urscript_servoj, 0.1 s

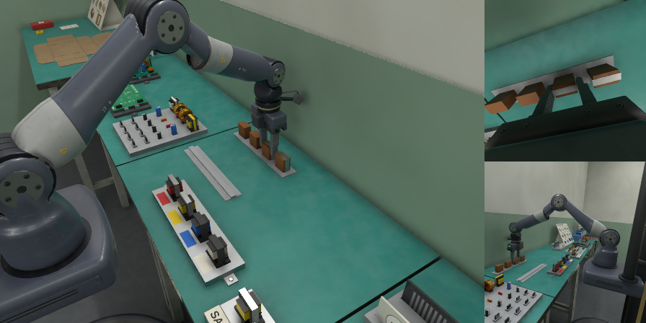R joints -12 65 52 0 63 11, 653 121 40, 0 0 -100, 0 -100 0, 44. Torso joints 508. Base. Camera 170 -627 618, 38 72 -58, 87 -49 -5
servoj([-0.2015, 1.1379, 0.9023, -0.0035, 1.1008, 0.1994])
rq_move(152)
set_torso([0.508])
set_base([0.000, 0.000, 0.0000])

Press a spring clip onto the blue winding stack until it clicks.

servoj([-0.2016, 1.1212, 0.9019, -0.0038, 1.1179, 0.1996])
rq_move(174)
set_base([0.000, 0.000, -0.0001])
